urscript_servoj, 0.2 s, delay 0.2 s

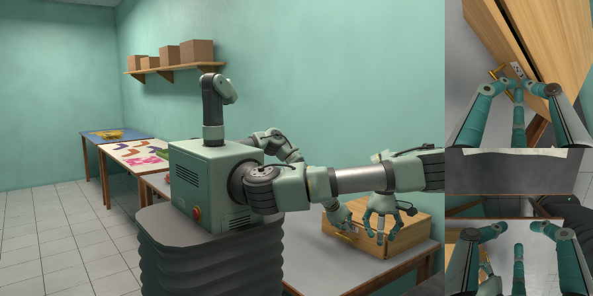R joints 106 48 -112 109 -111 92 61, 474 -255 200, 0 0 -100, -86 50 -1, 45, tips 0 -30 147, 26 15 147, -26 15 147. L joints 96 0 -133 83 -144 59 95, 647 -1 89, 64 0 -77, 77 0 64, 7, tips 0 11 146, 10 -6 146, -10 -6 146. Torso joints 407. Base. Camera -440 -819 691, 51 84 -20, 85 -52 -3
servoj([1.8568, 0.8320, -1.9573, 1.8965, -1.9297, 1.6087, 1.0616]) # right
rq_move(175) # right
set_thumb([0.000, -0.030, 0.147]) # right
set_index([0.026, 0.015, 0.147]) # right
set_middle([-0.026, 0.015, 0.147]) # right
servoj([1.6794, 0.0075, -2.3256, 1.4436, -2.5166, 1.0282, 1.6505]) # left
rq_move(243) # left
set_thumb([0.000, 0.011, 0.146]) # left
set_index([0.010, -0.006, 0.146]) # left
set_middle([-0.010, -0.006, 0.146]) # left
set_torso([0.407])
set_base([0.000, 0.000, 0.0000])

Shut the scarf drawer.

servoj([1.8551, 0.8308, -1.9577, 1.8948, -1.9300, 1.6078, 1.0615]) # right
set_thumb([0.000, -0.031, 0.147]) # right
set_middle([-0.027, 0.015, 0.147]) # right
servoj([1.6649, 0.0066, -2.3155, 1.3888, -2.4918, 1.0071, 1.6096]) # left
rq_move(230) # left
set_thumb([0.000, 0.021, 0.150]) # left
set_middle([-0.010, -0.006, 0.147]) # left
set_base([0.000, 0.000, -0.0002])
